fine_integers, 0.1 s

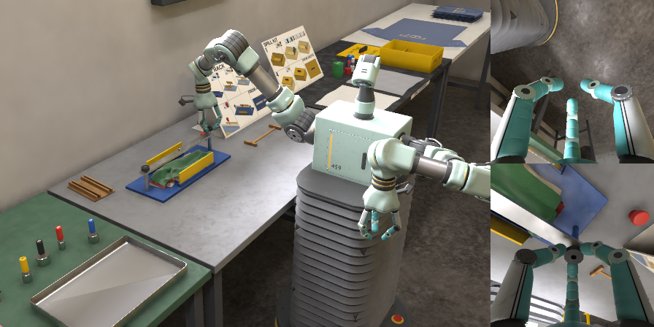R 66 -616 938, -1 12 -99, -100 -9 0, 25, tips 0 -19 146, 19 11 146, -18 11 146. L 405 220 971, 0 0 -100, 0 100 0, 31, tips 0 23 147, 20 -12 147, -21 -12 146. Base. Camera 1580 599 1822, -73 -50 -48, -57 82 0
6625,-61600,93847,-22605,20611,1335,2466,0,-1858,14596,1863,1113,14600,-1770,1075,14600,40511,22049,97086,72,-31415,-59,3112,0,2324,14652,2043,-1175,14658,-2078,-1178,14644,0,0,0

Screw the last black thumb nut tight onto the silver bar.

6608,-61582,93869,-22604,20613,1335,977,0,-1501,14422,1265,830,14387,-1167,776,14398,40519,22046,97080,72,-31417,-54,3162,0,2321,14656,2038,-1161,14662,-2069,-1246,14678,3,2,0
